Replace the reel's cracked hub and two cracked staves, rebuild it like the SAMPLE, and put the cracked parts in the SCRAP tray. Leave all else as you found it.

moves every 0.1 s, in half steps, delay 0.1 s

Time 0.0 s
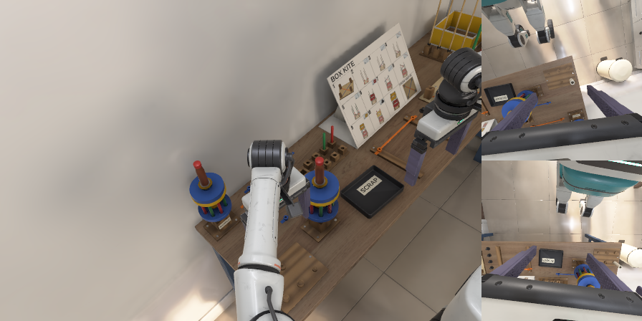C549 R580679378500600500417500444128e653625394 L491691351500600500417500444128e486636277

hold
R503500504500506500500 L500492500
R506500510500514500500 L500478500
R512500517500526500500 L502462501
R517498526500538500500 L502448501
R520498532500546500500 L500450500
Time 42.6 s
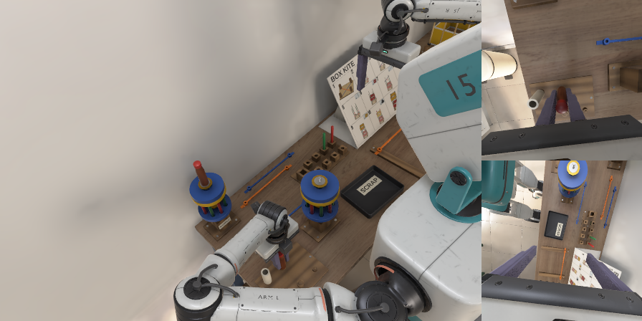C549 R568678440500600500433500574128e641625429 L486760362500600500574500567024e453663302

hold
R486506487 L500500500500500500516
R470512475 L500498500
R450518456 L500482500
R435524442 L500462500
R427530434e433480488 L501436498
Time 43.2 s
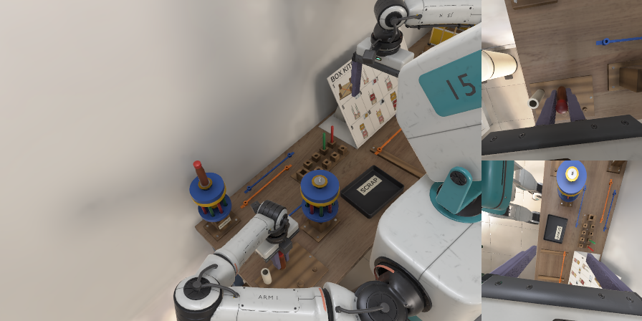C549 R562681435500600500433500575128e636623429 L486758362500600500574500567027e453663301

R423532430e428480483 L501416498
R423530430e424486483 L498402499
R422530431e420492482 L495396497
R422530431e417494478 L484396497
R421530429e415498473 L471400495
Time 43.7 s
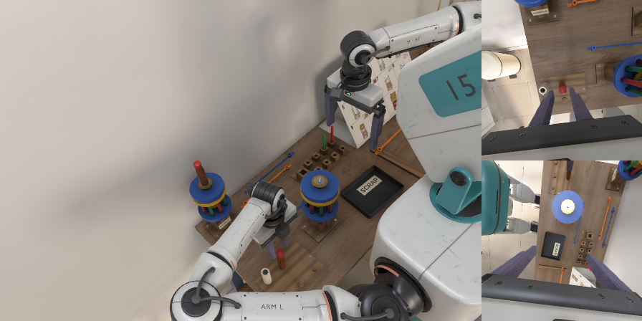C549 R541689417500600500433500575128e616619424 L486735362500600500574500567040e455655295

R422532431e417504469 L461404494
R427536436e420510468 L456406494
R444544451 L456412494
R465556467 L461422494
R483566485 L470442497
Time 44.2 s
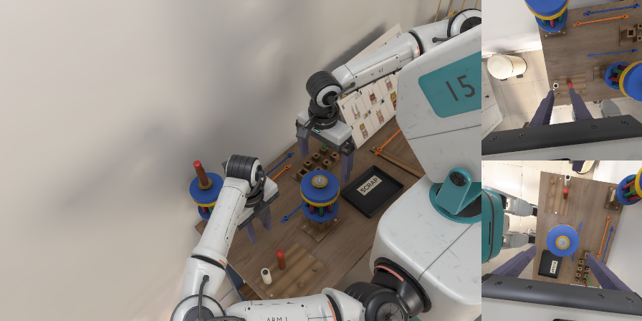C549 R521701398500600500433500575128e592622416 L474707360500600500574500567040e457648287

R495570496500500500500 L480462499
R500566500 L489482499
R500556500
R500542500 L500500500
R502532501e493504501
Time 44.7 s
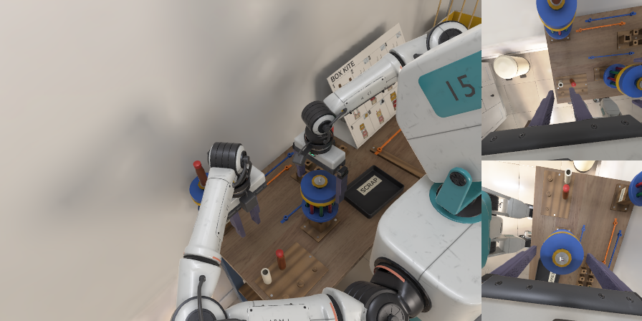C549 R519718397500600500433500575128e587627418 L471699360500600500574500567040e458647287

R500518500
hold
hold
hold
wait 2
R500496500
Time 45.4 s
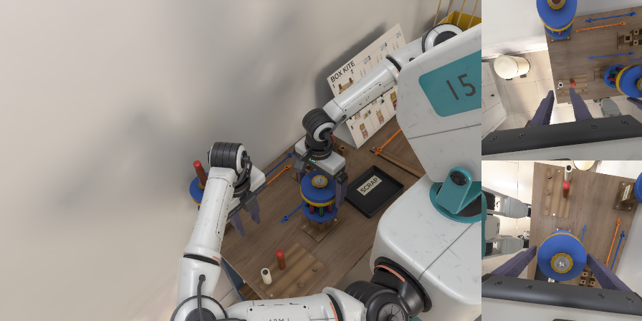C549 R520721397500600500433500575128e586627418 L471699360500600500574500567040e458647287

R500494500499500502460
R500496500499500502460
R500500500500500500460
R500500500500500500460
R500500500500500500460
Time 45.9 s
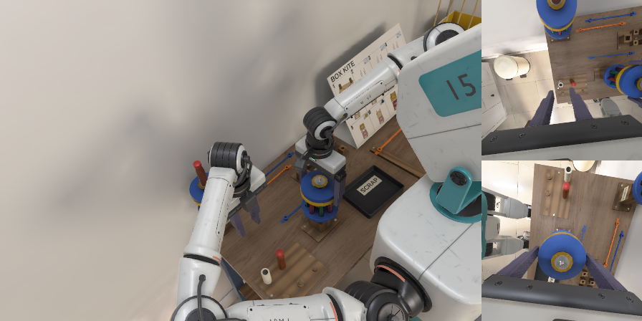C549 R520720397500600500433500575109e587627418 L471699360500600500574500567040e458647287

R500500500500500500490
R500500500500500500490
R500500500500500500490
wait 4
R500492500
R500484500
R500478500
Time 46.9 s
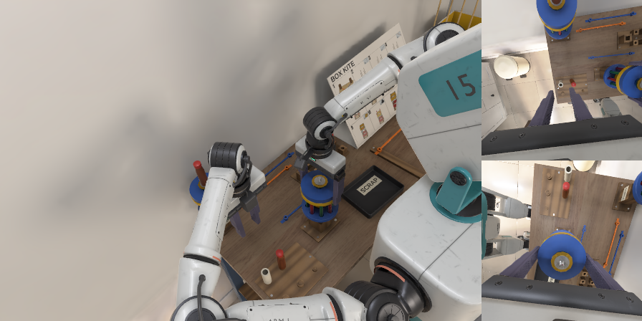C549 R520720397500600500433500575109e587627419 L471699360500600500574500567040e458647287

R500478500
R500478500
R500476500
R500466500
R500454500
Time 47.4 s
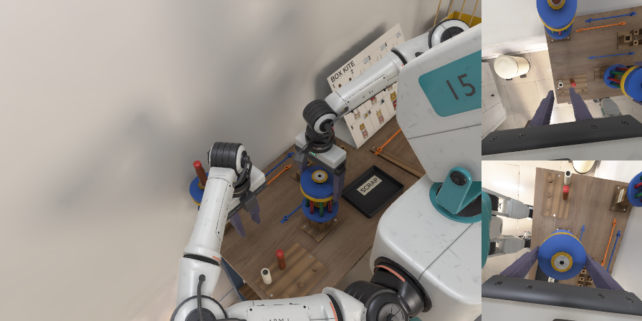C549 R520713397500600500433500575109e589624418 L471699360500600500574500567040e458647287

R500440500
R502432505 L502500501500500500520
R513442528e527484500 L513500511
R526458557e538490514 L529500523e505482522
R538480583 L551500538e507472541
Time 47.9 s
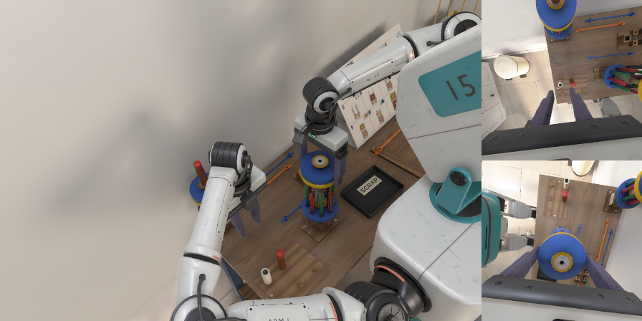C549 R521699399499600500433500575109e593621417 L472699361500600500574500567040e458646288

R545496595 L565498549e510468558
R548504599 L576498559e515468571
R548504599 L581500563e521468577
R548504599 L581500561e526468579
R546504598 L581498561
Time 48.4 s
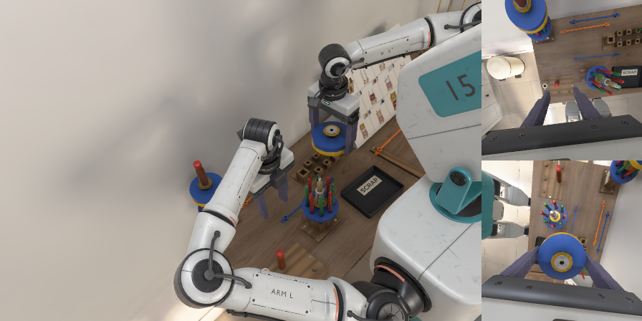C549 R532697424499600499433500575109e608624427 L490699374500600499574501567060e462638305

R546504598 L581498561
R546504598 L581500563
R544502592 L576500559
R540502583e523514513 L568498553
R530500563 L550498539
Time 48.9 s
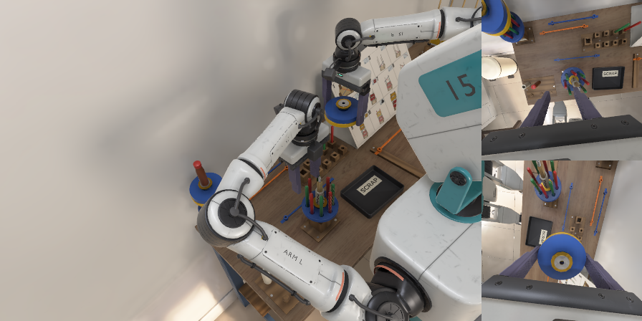C549 R546698453499600499433500575109e620631435 L513699392500600499574501567060e474631331

R519500540 L531500524503502499500
R508500520 L514500511
hold
hold
hold
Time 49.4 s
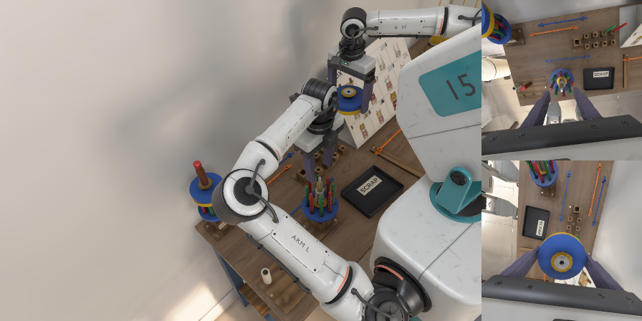C549 R550698461500600500433500575109e621632436 L519699397500600500575500566060e477630335

hold
hold
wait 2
L500512500500498500475
L501522498
L501528498500498500500
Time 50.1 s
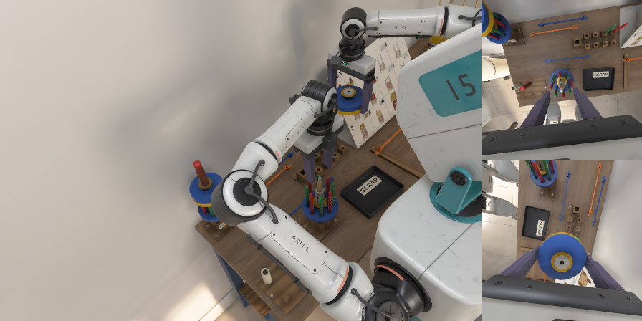C549 R550698461500600500433500575109e621632436 L519701397500600500574500567060e477631335

L500528500500498500500
L500530500500498500500
L498530499500498500500e501504503
L500530500500498500500
R501498498 L500532500
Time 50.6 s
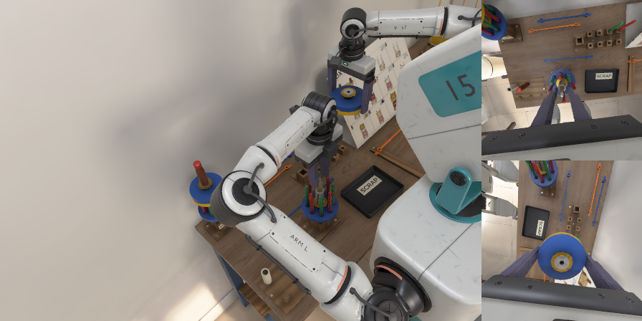C549 R550698461500600500433500575109e621632436 L519709397500600500573500568035e476633336

L500534500
L500534500
L500536500
L500536500
L500532500
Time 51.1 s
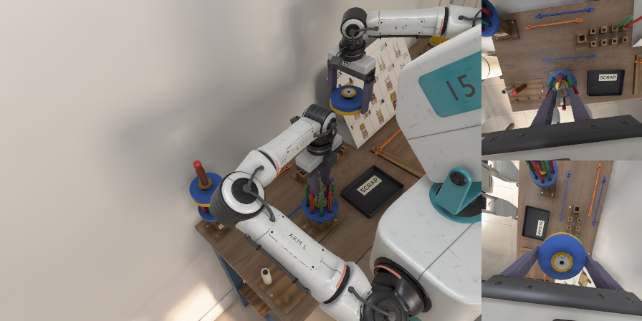C549 R550698461500600500433500575109e621632436 L519718397500600500573500569035e475636338

L501526498
L500514500
L500504500
hold
hold
hold
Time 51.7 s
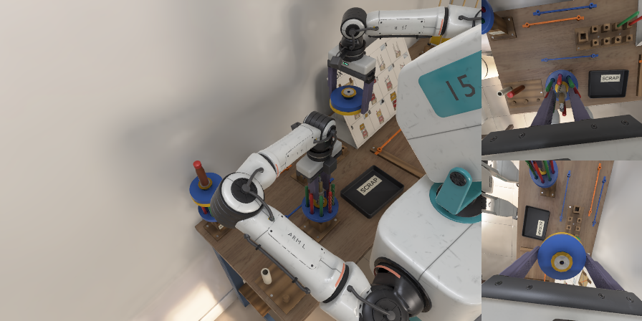C549 R550698461500600500433500575109e621632436 L519723397500600500573500569035e474638339

L501500498500500500465
hold
hold
hold
hold
hold
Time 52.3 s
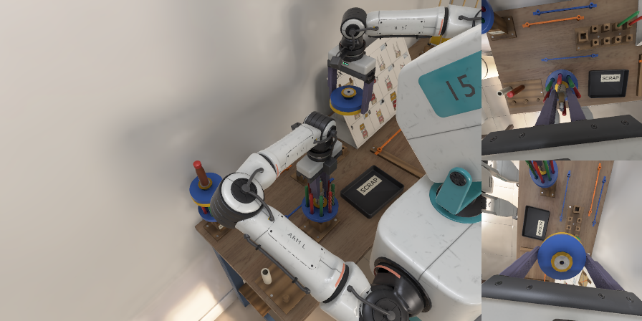C549 R550698461500600500433500575109e621632436 L520723397500600500573500569024e474638339

hold
hold
L500492500
L500482500
L500476500
L500472500
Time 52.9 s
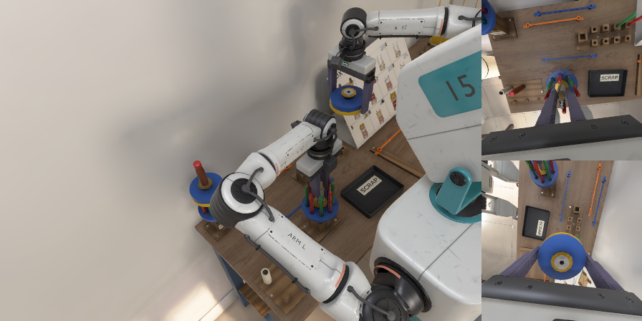C549 R550698461500600500433500575109e621632436 L520720397500600500573500569024e474638339

L500458500
L500444500
L500436500
L500436500
L500436500
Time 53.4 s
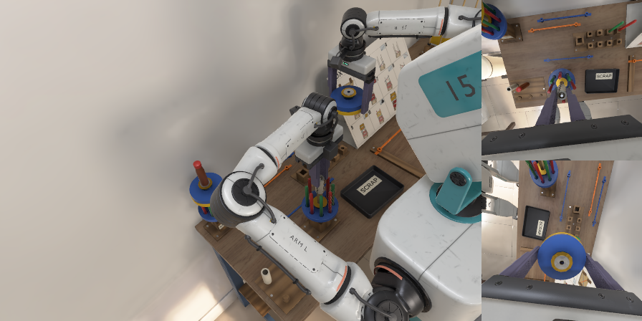C549 R550698460500600500433500575109e621632436 L520706397500600500573500569024e476633336

L502434501
L504426500
L512422503e526468497
L542446514e542470518
L577480524
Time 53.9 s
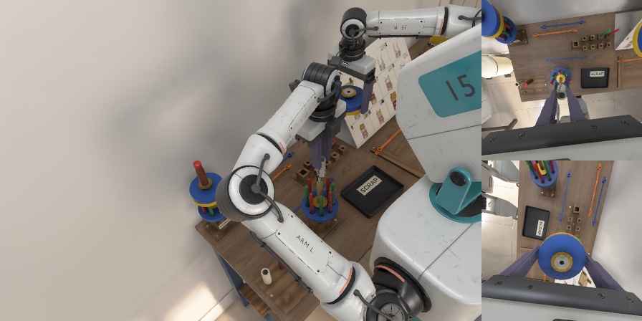C549 R550698460500600500433500575109e621632436 L522687398500600500573500569024e480626334

L597504529
L601512531
L599518530
L594528530
L581550526
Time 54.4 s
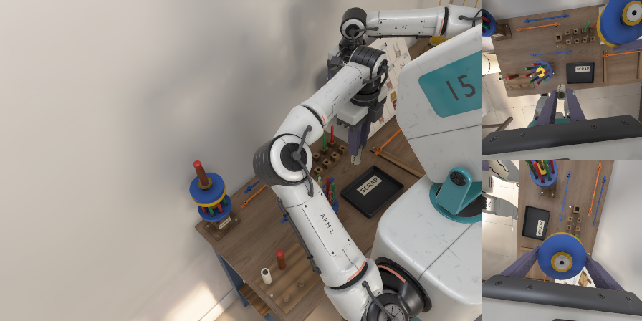C549 R550698460500600500433500575109e621632436 L550690406499600500573501569024e501624350

L564574520
L535592510
L513602504
L501604503
L500604500500500500500
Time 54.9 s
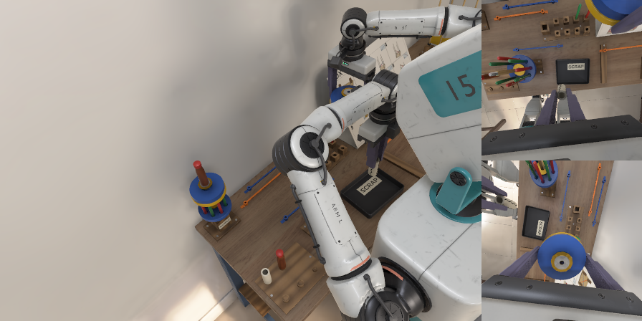C549 R550698460500600500433500575109e621632436 L559712409500600500573500569024e506631358

L500604500
L500604500
L500598500e507536521
L500588500
L500564500
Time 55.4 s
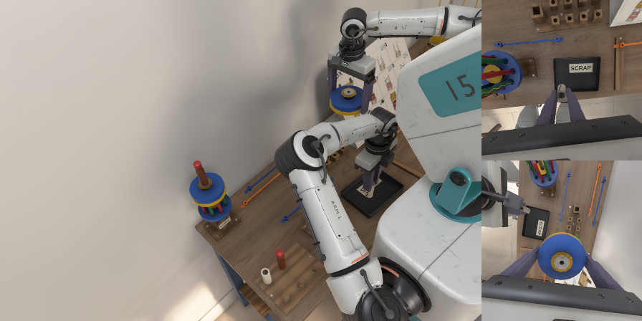C549 R550698461500600500433500575109e621632436 L559740409500600499573501569024e506642365

L498542499
L498520499
hold
hold
L500514500
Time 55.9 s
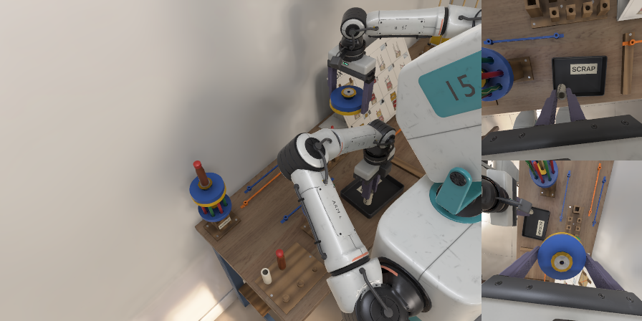C549 R550698460500600500433500575109e621632436 L559748409500600500573500569024e507646367

L500528500
L500532500
L500528500e497522507
L500522500e490526506
L500514500502500501526e489522504
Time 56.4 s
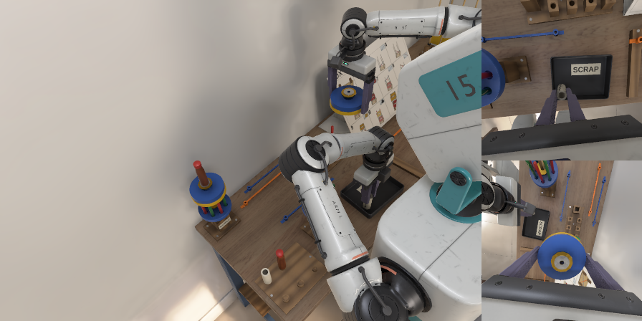C549 R550698460500600500433500575109e621632436 L559755409500600500573500569024e508650369

L500508500e496508500
L500502500500500500500
L500500500
hold
hold
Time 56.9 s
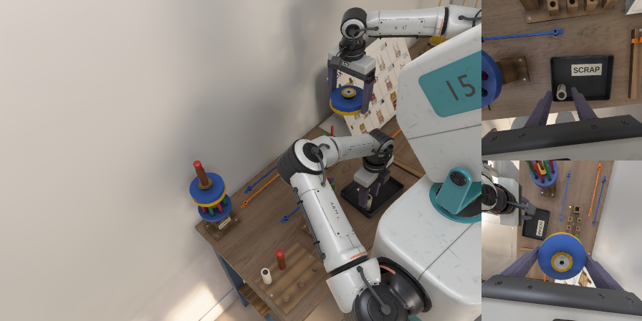C549 R550698461500600500433500575109e621632436 L559756409500600500573500569050e507653369

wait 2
L500482500
L500460500
L500434500
L500414500
L500400500
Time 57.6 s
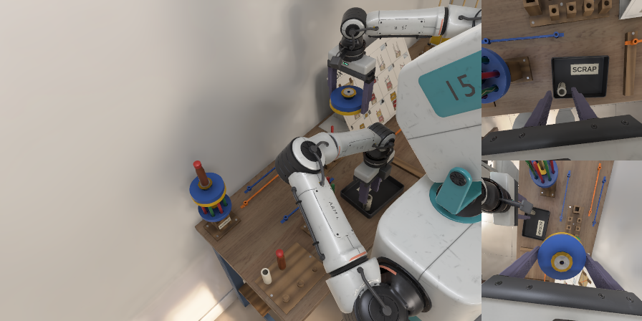C549 R550698461500600500433500575109e621632436 L559746409500600500573500569050e505646366

L501396498
L500394500
L500394500
L500394500
L497396496
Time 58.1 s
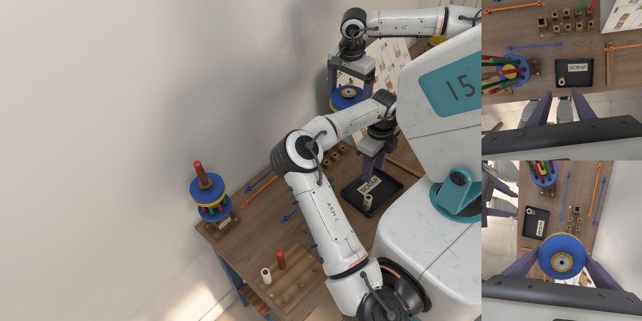C549 R550698461500600500433500575109e621632436 L559720409500600500573500569050e504636361

L483400490
L465408481
L441432470
L421458457
L411482450
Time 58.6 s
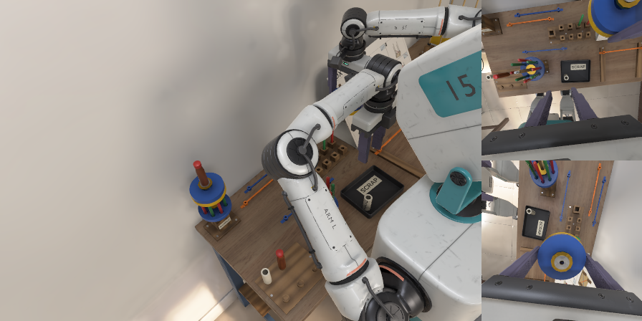C549 R550698461499600500433500575109e621632436 L552694405500600501573500569050e499627351

L407496449
L406504450
L406506450
L406506450
L407506449e445516425
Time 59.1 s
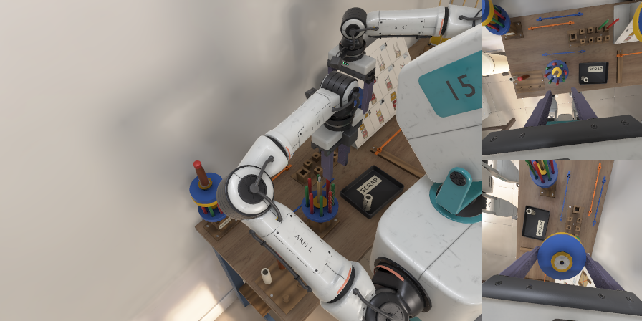C549 R550698461499600500433500575109e621632436 L526693391500600501573499569050e478628333

L410510448
L411516446
L414526443
L421538442
L428550441
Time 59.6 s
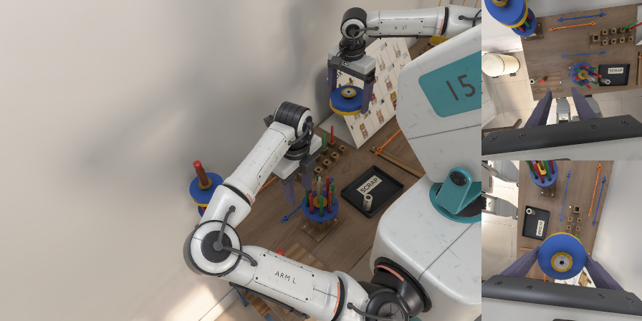C549 R550698461499600500433500575109e621632436 L502697377500600501573499569050e463636312

L436556440
L440562440e480546422
L442566441
L445570445
L449576449
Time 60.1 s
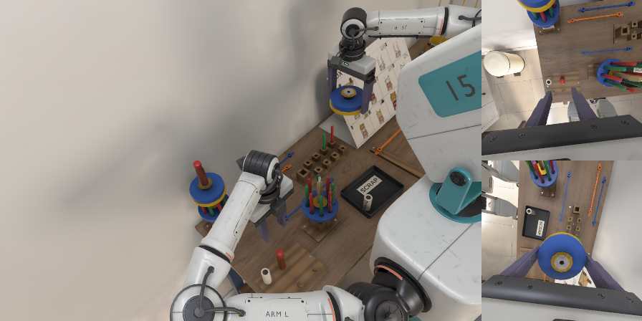C549 R550698460499600500433500575109e621632436 L484713360500600501573500569050e456650290

L463586462
L476594475
L488594488500500500500
L495588496e497520505
L498566499
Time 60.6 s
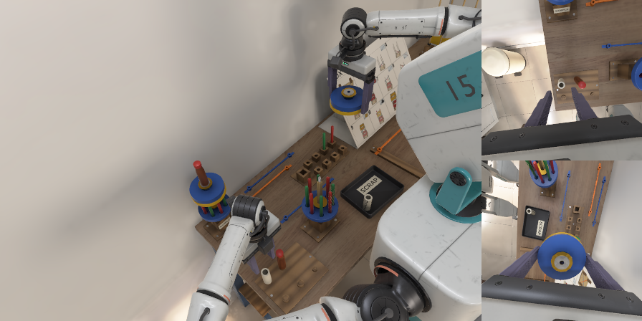C549 R550698461500600500433500575109e621632436 L475737351500600500573500569050e455663279

L499542502
L500520500
L500506500
hold
hold
